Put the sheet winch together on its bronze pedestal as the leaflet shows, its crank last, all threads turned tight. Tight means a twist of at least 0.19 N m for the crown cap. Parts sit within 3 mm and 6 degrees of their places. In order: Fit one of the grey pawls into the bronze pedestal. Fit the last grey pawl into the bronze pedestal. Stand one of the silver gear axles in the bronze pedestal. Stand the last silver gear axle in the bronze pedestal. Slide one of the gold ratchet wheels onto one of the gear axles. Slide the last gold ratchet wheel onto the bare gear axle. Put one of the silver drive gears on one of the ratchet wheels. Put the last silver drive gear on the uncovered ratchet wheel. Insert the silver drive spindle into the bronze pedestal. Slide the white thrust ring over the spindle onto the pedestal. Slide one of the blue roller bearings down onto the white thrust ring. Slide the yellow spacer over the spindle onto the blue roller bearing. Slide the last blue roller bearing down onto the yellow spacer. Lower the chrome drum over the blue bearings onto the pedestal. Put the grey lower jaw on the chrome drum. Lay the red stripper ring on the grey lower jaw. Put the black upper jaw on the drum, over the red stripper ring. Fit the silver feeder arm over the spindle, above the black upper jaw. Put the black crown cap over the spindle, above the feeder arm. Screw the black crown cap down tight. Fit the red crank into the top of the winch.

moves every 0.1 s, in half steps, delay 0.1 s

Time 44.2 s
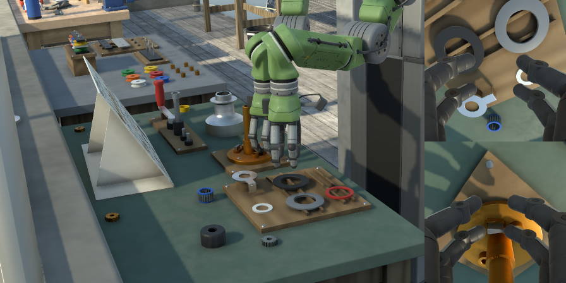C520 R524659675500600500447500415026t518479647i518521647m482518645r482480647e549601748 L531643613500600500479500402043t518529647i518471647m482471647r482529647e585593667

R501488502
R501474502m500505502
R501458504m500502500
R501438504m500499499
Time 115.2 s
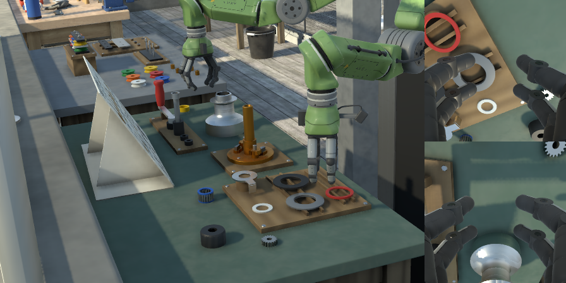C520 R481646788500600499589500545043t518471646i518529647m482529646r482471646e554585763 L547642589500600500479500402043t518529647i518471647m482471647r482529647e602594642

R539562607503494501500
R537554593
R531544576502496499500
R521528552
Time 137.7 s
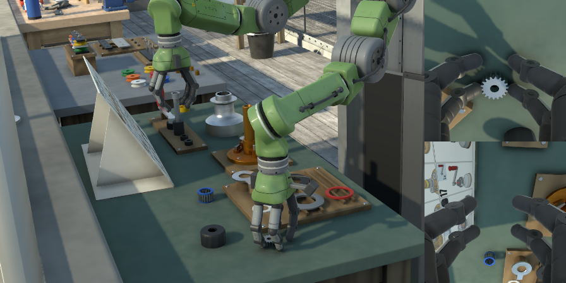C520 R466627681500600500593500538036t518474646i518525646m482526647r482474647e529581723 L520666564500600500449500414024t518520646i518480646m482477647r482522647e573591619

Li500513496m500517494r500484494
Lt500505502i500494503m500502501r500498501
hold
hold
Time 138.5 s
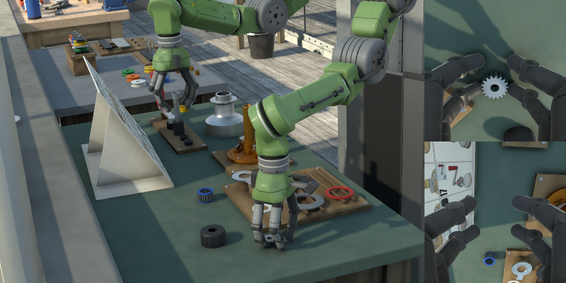C520 R466627681500600500593500538036t518474646i518525646m482526647r482474647e529581723 L520665565500600500451500413023t518520646i518480647m482478647r482523648e574592620

L485438532500444500500
L480436542500422500500r500494498
L474444549502408499500m500506498
L471460554502402499500r500494498
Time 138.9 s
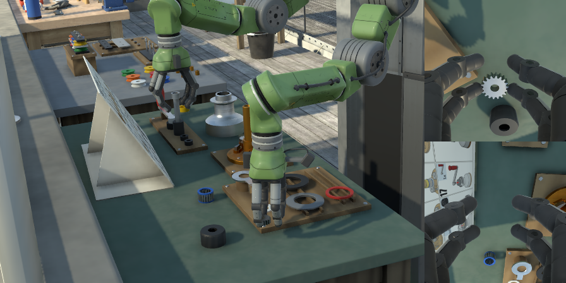C520 R466627681500600500593500538036t518474646i518525646m482526647r482474647e529581723 L516653571499600499494499400023t518520646i518480647m482478648r482522647e573594625

L476476548502410499500r500494498
L481490538502424499500m500507498r500493498
L487496525502448499500
L491498518500468500500
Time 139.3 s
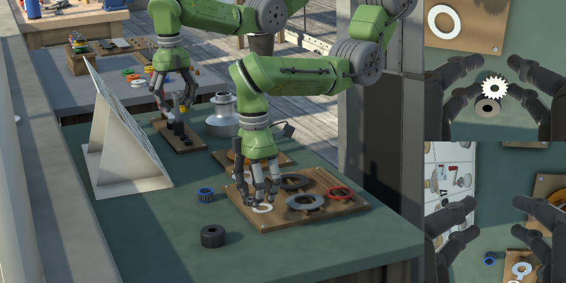C520 R466627681500600500593500538036t518474646i518525646m482526647r482474647e529581723 L511649580500600500552500414023t518520646i518480647m482478647r482522647e572594628

L497498509500484500500m500508497r500492497
L501498504
hold
Lm500509497r500492497
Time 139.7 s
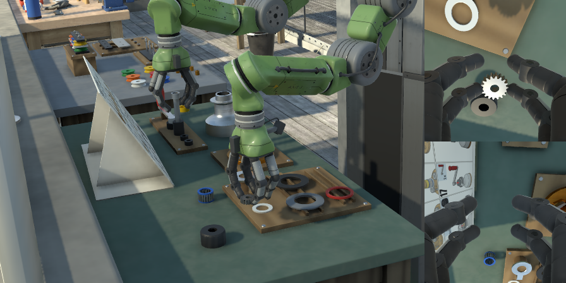C520 R466627681500600500593500538036t518474646i518525646m482526647r482474647e529581723 L510649582500600500560500420023t518520646i518480647m482478647r482522647e572594629

Lr500491497
B495496500
Lm500509498 B486490500
Lm500510498r500490498 B474483500
B464477499
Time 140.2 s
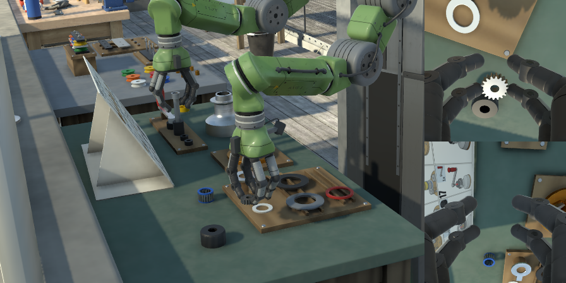C520 R467628684500600501592500538036t518474646i518525646m482526647r482474647e532581729 L511650585500600501560500420023t518520646i518480647m482478647r482522646e574595635

Lm500510497 B456471499
Lm500511497r500489497 B450466499
B446464499
B444463499
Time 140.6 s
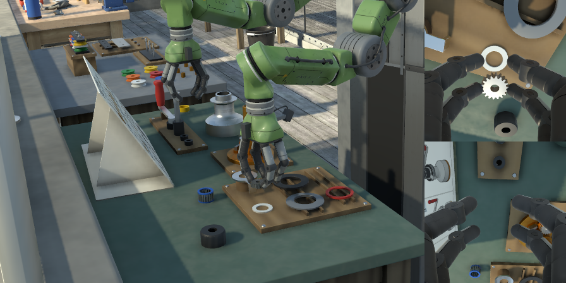C520 R475627707500600500593500538036t518474646i518525646m482526647r482474647e539581752 L519648608500600500560500420023t518520646i518480647m482479647r482522647e581595658

Lm500511496 B445464500
Lr500488496 B448465500
Lm500512496 B453468499
B459473499
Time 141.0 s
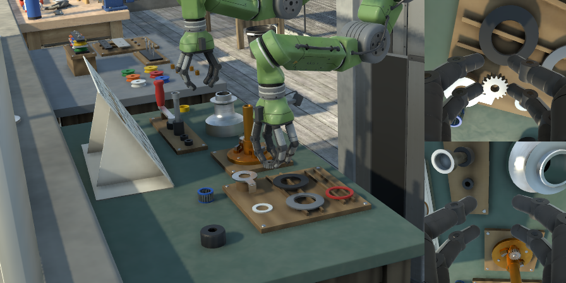C520 R483627733500600500593500538036t518474646i518525646m482526647r482474647e547581777 L527648634500600500560500420023t518520646i518480647m482479647r482522647e589594683

Lr500487496 B467479499
B477485500
B488492500
Lm500513496
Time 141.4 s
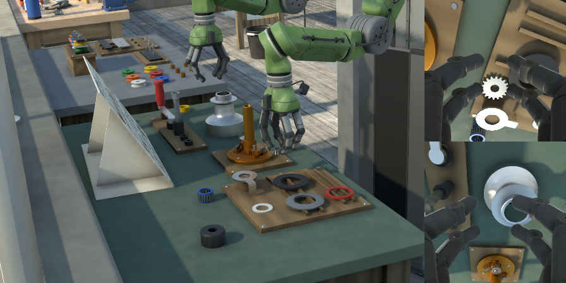C520 R488627748500600500593501537036t518474646i518525646m482526647r482474647e551581789 L532648649500600499560500420023t518520646i518480647m482479647r482522647e593594694

Lr500486496
hold
Lr500486495
hold
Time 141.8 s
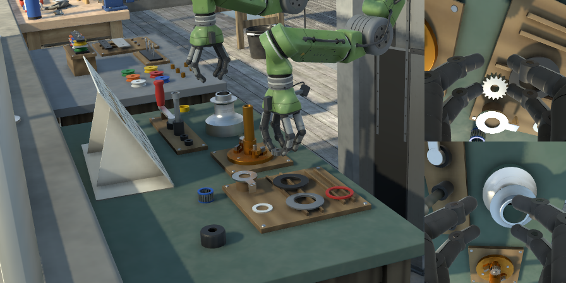C520 R488628746500600501593500538036t518474646i518525646m482526647r482474647e551581788 L531649647500600500560500420023t518520646i518480647m482479647r482521647e593594694

Lm500514495r500485495
hold
hold
Lr500485495
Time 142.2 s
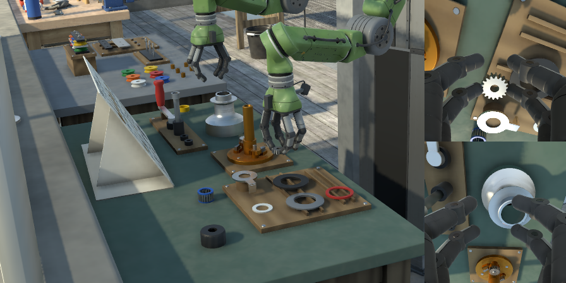C520 R488627748500600500593500537036t518474646i518525646m482526647r482474647e551581789 L532648648500600500560500420023t518520646i518480647m482479647r482521647e593594694

Lm500515495
hold
hold
L501496508500510500500
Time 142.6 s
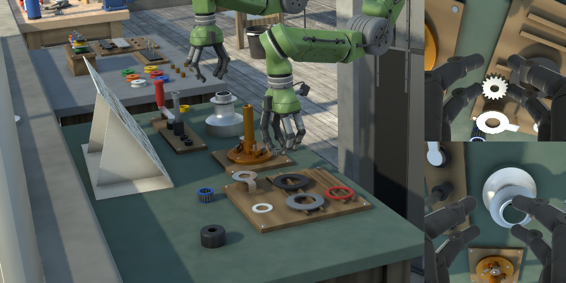C520 R488627747500600500593500537036t518474646i518525646m482526647r482474647e551581789 L532649648500600500560500420023t518520646i518480647m482479647r482521647e593594694

L494498515500524500500r500484494
L487498523500546500500m500516494
L480500534500568500500
L473498545500588500500
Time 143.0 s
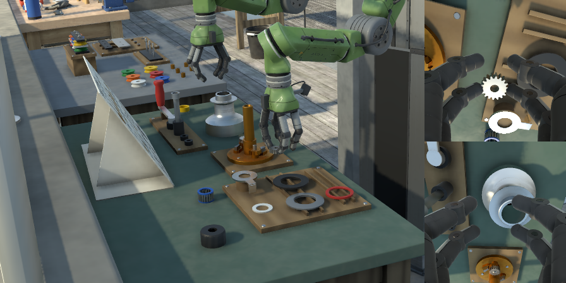C520 R488627747500600500593500537036t518474646i518525646m482526647r482474647e551581789 L530648651500600500539500408023t518520646i518480647m482479647r482521647e592594696

L467498553500602500500r500484494
L466498555501608502500m500517494
L467500555501606502500r500483494
L473498545500592500500
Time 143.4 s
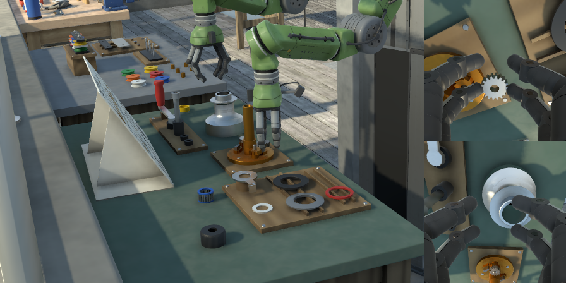C520 R488627747500600500593500537036t518474646i518525646m482526647r482474647e551581789 L523649662500600500468500405023t518520646i518480647m482479647r482521647e589594700

L478500537500574500500
L487504523501548502500
L494508513501526502500m500518494
L499506504500512500500
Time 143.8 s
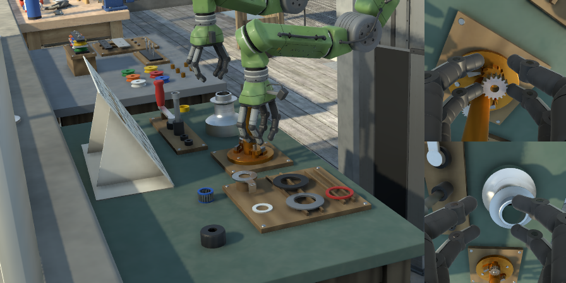C520 R488627748500600500593500537036t518474646i518525646m482526647r482474647e551581789 L518649669500600500429500430023t518520646i518480647m482479647r482521647e588594702

L501504504r500482494
hold
L503500501
Lm500519493
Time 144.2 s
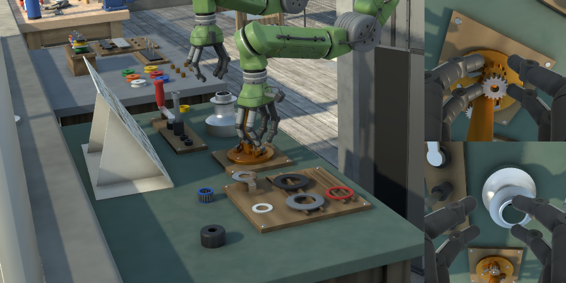C520 R488627747500600500593500537036t518474646i518525646m482526647r482474647e551581789 L518651669500600500426500432023t518520646i518480647m482479647r482521647e587594702

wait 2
L502500499
L502504499r500481493
L502510499
L503514501m500520493
L503518501
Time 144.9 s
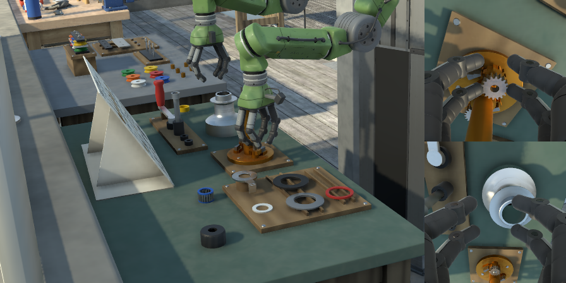C520 R488627747500600500593500537036t518474646i518525646m482526647r482474647e551581789 L518652669500600500426500432023t518520646i518480647m482479647r482521647e587594702

L503518501
hold
Lr500480493
hold
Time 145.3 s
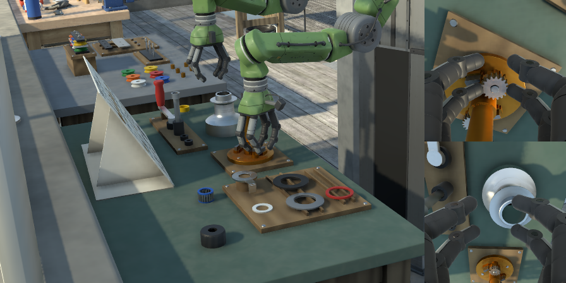C520 R488627747500600500593500537036t518474646i518525646m482526647r482474647e551581789 L518655669500600500426500432023t518520646i518480647m482479647r482521647e588594702

Lm500521493
Lt500503500i500497500m500518493r500483493
Lt500509500i500491500m500511494r500489495
Lm500510495r500491495
Lm500509495r500492495
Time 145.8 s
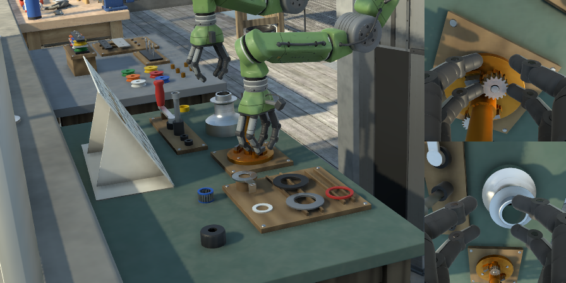C520 R488627747500600500593500537036t518474646i518525646m482526647r482474647e551581789 L518655669500600500426500432034t518525646i518475647m482479646r482522646e588594702

Lm500507496r500493496
Lm500506497r500494497
Lm500504498r500495498
Lm500503499r500496499
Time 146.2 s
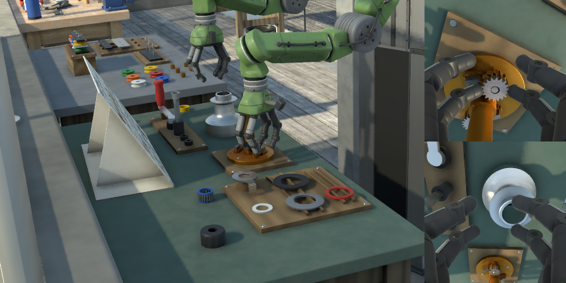C520 R488627747500600500593500537036t518474646i518525646m482526647r482474647e551581789 L518655669500600500426500432041t518529646i518472647m482479644r482522644e588594702

Lm500502500r500497500
Lm500501500r500498500
Lm500500501r500499501
R502498499 Lt500498500i500503500m500499501r500500501
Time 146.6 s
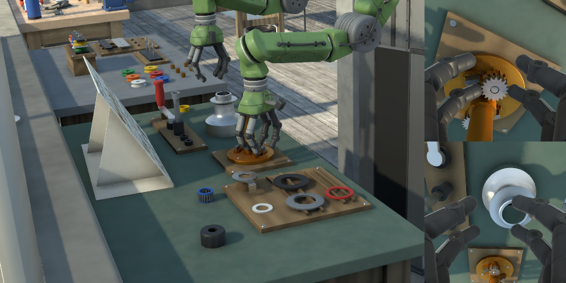C520 R488627747500600500593500537036t518474646i518525646m482526647r482474647e551581789 L518655669500600500426500432041t518529646i518471647m482477645r482523645e588594702

R494492496 L503490501t500496500i500505500m500497501r500503501
R486486490500498500500 L508480498500498500500t500496500m500497501r500503501
R470482478500494500500 L523464488500492500500i500504499m500504500r500496500
R455482464500492500500 L543454477500484500500t500494498i500509497m500512497r500488497
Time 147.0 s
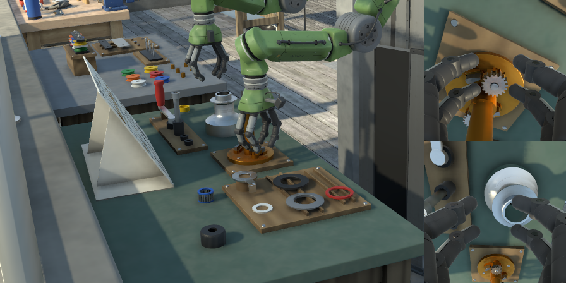C520 R486626746500600500592500538036t518474646i518525646m482526647r482474647e548580786 L519653668500600500427500432033t518525646i518476647m482475646r482525646e589595702

R440488452500490500500 L569456465500474500500t500499500i500501500m500500501r500500501
R430498447498488501500 L592470453502466499500i500498501m500497501r500504501
R433510450498488501500 L612486442502460499500
R444520457499490503500 L619496438502458499500
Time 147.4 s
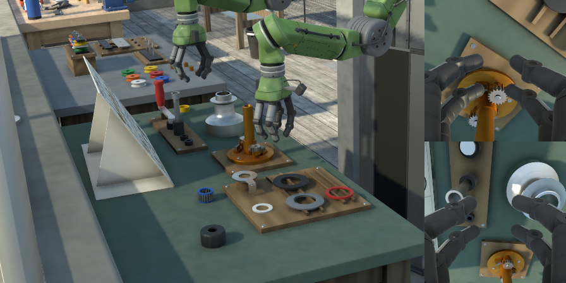C520 R472625736501600500589499545036t518474646i518525646m482526647r482474647e534575777 L534645660499600500442500419029t518523646i518478646m482478646r482522646e599599701

R463520470499494503500 L610504443499462498500
R480514483 L592510453499466498500
R492506494499498503500 L565516468499476498500
L541518483499486498500
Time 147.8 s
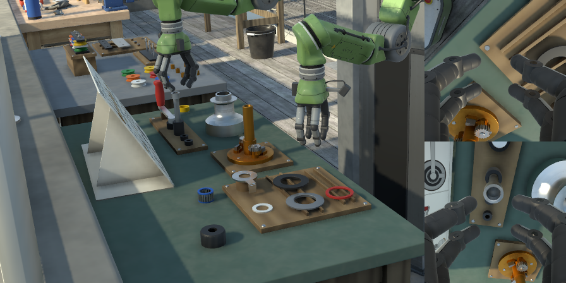C520 R465629731501600500587499549036t518474646i518525646m482526647r482474647e528574773 L554646649499600500465500406030t518523646i518477646m482477646r482524646e609602701

L521512493
L508504498500498500500
hold
hold
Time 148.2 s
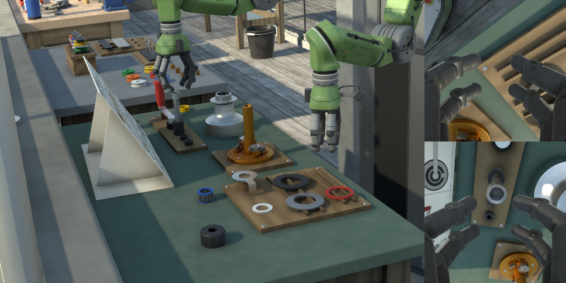C520 R464628731500600500587500549036t518474646i518525646m482526647r482474647e529575773 L558649647499600500469500405031t518523646i518477646m482477646r482524646e610603701

R503506503
R504514505
R504522505
R503528503
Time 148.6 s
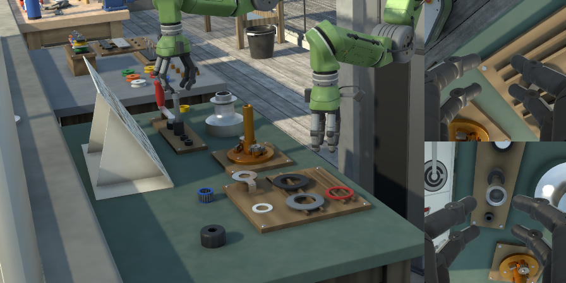C520 R465631731500600500587500549036t518474646i518525646m482526647r482474647e529576774 L558649647500600500469500405031t518523646i518477646m482477646r482524646e610603701

R501528502
R503524501 L501500502
R503514501
hold
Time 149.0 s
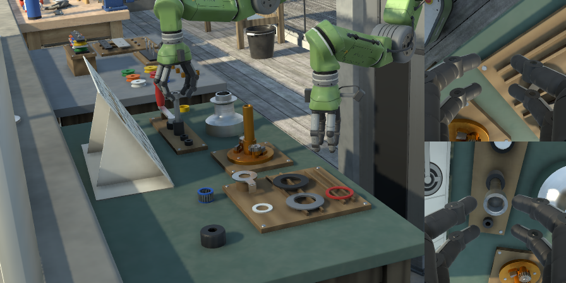C520 R465636731500600500587500549036t518474646i518525646m482526647r482474647e529578774 L557649647500600500469500405031t518523646i518477646m482477646r482524646e610603701

hold
Rt500502500i500497500m500497500r500503500
Rt500508500i500492500m500491500r500509500
Rt500511500i500488500m500488500r500512500
